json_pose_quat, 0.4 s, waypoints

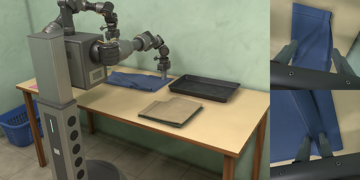R 692 -212 20, -1 0 -100, 100 -1 -1, 21. L 556 128 252, 1 0 -100, 100 0 1, 80. Base. Camera -1029 -1250 797, 73 56 -39, 58 -81 -6
{"right": {"position": [0.692, -0.212, 0.020], "rotation": [0.003, -0.709, -0.705, 0.002], "gripper": 0.021}, "left": {"position": [0.556, 0.128, 0.252], "rotation": [0.003, 0.709, 0.705, 0.000], "gripper": 0.080}, "base": [0.000, 0.000, 0.000]}

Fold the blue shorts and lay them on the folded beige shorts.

{"right": {"position": [0.692, -0.212, 0.018], "gripper": 0.014}, "left": {"position": [0.557, 0.128, 0.252]}}
